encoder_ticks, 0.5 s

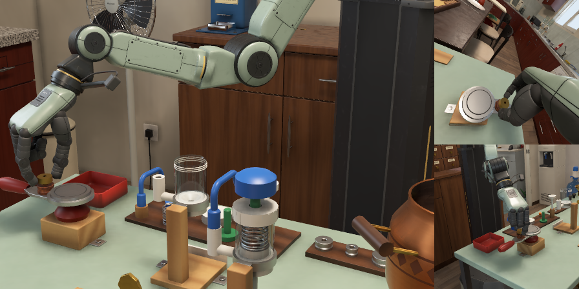R joints 21 28 78 11 -71 -17, 733 -188 118, 0 0 -100, 100 -7 0, 15, tips 18 33 148, 22 82 150, 9 53 84, -14 50 76. Torso joints 650. Camera 1268 853 563, -65 -69 -33, -73 69 0
2284,2371,2939,2170,1239,1855,15,18,33,148,22,82,150,9,53,84,-14,50,76,650

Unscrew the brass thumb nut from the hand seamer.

2284,2371,2939,2170,1239,1855,0,16,55,143,25,60,145,9,53,84,-14,50,75,650
